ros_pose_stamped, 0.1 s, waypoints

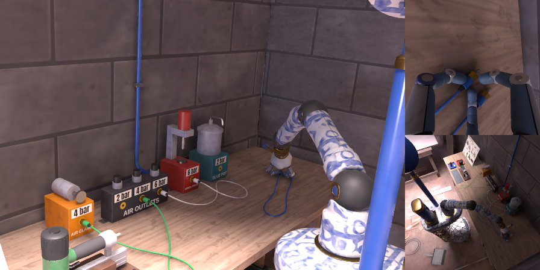R 564 -538 14, 25 -60 -76, -65 -69 32, 26, tips 0 -21 133, 19 11 132, -18 10 133. Base. Camera -313 1124 693, 60 -75 -28, -77 -64 6
pose: {position: {x: 0.5640, y: -0.5376, z: 0.0145}, orientation: {x: 0.890, y: -0.299, z: 0.229, w: 0.258}}
gripper: {position: 0.0261}
thumb: {thumb_x: 0.0000, thumb_y: -0.0210, thumb_z: 0.1326}
index: {index_x: 0.0185, index_y: 0.0107, index_z: 0.1324}
middle: {middle_x: -0.0182, middle_y: 0.0099, middle_z: 0.1325}
base: {forward: 0.0000, left: 0.0000, turn_left: 0.000}

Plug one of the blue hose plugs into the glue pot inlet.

pose: {position: {x: 0.5645, y: -0.5376, z: 0.0061}, orientation: {x: 0.890, y: -0.297, z: 0.231, w: 0.258}}
gripper: {position: 0.0251}
thumb: {thumb_x: 0.0000, thumb_y: -0.0211, thumb_z: 0.1315}
index: {index_x: 0.0186, index_y: 0.0108, index_z: 0.1323}
middle: {middle_x: -0.0182, middle_y: 0.0095, middle_z: 0.1318}
base: {forward: 0.0001, left: 0.0001, turn_left: 0.000}
